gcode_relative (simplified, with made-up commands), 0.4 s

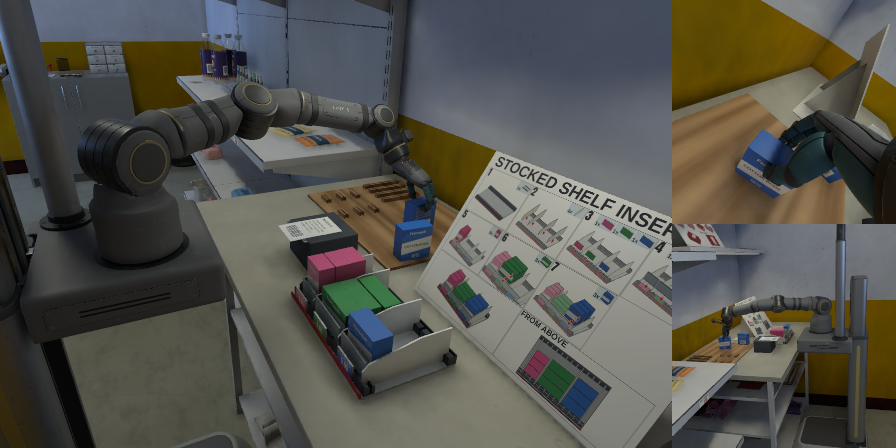R 675 60 79, 26 4 -97, 16 -99 0, 30, tips 13 18 105, 18 60 106, 4 60 105. Base. Camera 67 -730 495, 39 81 -44, 90 -42 3

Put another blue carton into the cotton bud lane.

G91 G1 X0.0 Y0.4 Z9.8 A0.0 B0.0 C0.0 S14.6
